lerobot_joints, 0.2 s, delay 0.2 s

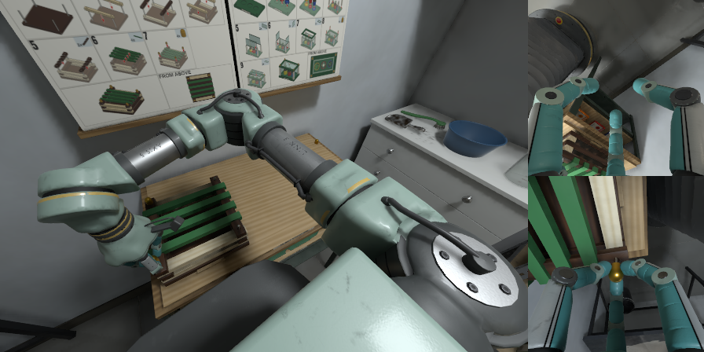R joints 93 3 -93 108 -121 104 118, 372 74 269, 1 0 -100, -69 72 0, 12, tips 0 -15 146, 12 7 146, -11 7 146. L joints 118 88 -111 134 133 -115 -23, 301 403 297, 0 -1 -100, 29 96 -1, 49, tips 0 33 147, 28 -17 146, -28 -16 147. Torso joints 429. Base. Head -34 46. Camera 92 -42 715, 57 -40 -72, -57 -82 0
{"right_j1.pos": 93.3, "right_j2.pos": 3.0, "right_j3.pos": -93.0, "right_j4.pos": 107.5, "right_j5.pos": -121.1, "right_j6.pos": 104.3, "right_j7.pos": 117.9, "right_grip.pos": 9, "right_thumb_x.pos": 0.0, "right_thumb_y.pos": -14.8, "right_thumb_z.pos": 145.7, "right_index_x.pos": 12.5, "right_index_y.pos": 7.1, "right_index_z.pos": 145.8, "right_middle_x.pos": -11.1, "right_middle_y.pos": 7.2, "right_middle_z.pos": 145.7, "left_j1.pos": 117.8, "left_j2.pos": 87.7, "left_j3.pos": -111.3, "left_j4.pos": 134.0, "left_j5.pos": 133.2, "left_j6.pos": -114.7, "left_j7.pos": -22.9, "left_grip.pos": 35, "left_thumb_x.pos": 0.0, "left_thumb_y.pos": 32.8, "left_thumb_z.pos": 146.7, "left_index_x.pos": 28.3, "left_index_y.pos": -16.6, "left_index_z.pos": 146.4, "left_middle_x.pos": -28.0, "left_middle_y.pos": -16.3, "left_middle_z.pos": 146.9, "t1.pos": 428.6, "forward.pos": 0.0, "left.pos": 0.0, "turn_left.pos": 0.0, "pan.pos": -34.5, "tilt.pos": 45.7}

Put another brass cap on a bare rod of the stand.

{"right_j1.pos": 93.2, "right_j2.pos": 3.2, "right_j3.pos": -93.1, "right_j4.pos": 107.8, "right_j5.pos": -121.3, "right_j6.pos": 104.2, "right_j7.pos": 118.1, "right_grip.pos": 0, "right_thumb_x.pos": 0.0, "right_thumb_y.pos": -1.0, "right_thumb_z.pos": 138.8, "right_index_x.pos": -7.7, "right_index_y.pos": -4.0, "right_index_z.pos": 132.8, "right_middle_x.pos": 8.6, "right_middle_y.pos": -0.4, "right_middle_z.pos": 133.7, "left_j1.pos": 117.8, "left_j2.pos": 87.7, "left_j3.pos": -111.3, "left_j4.pos": 134.0, "left_j5.pos": 133.2, "left_j6.pos": -114.7, "left_j7.pos": -22.9, "left_grip.pos": 35, "left_thumb_x.pos": 0.0, "left_thumb_y.pos": 33.4, "left_thumb_z.pos": 146.9, "left_index_x.pos": 28.2, "left_index_y.pos": -16.8, "left_index_z.pos": 147.0, "left_middle_x.pos": -28.2, "left_middle_y.pos": -16.6, "left_middle_z.pos": 147.0, "t1.pos": 428.6, "forward.pos": 0.1, "left.pos": 0.0, "turn_left.pos": 0.0, "pan.pos": -34.4, "tilt.pos": 45.7}
